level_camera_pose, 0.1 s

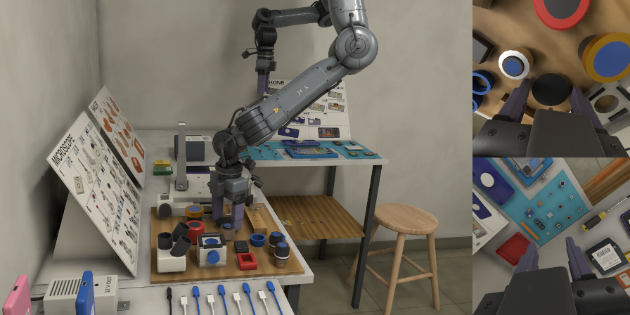R 120 253 1699, 0 100 0, -31 0 -95, 46. L 0 485 980, 0 100 0, -65 0 76, 66. Base. Camera 515, 2 31 95, 100 -5 0
R530563675500600500469500405046 L500621495500600500435500576066 B500500500

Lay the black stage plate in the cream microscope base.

L500621495500600500435500576047
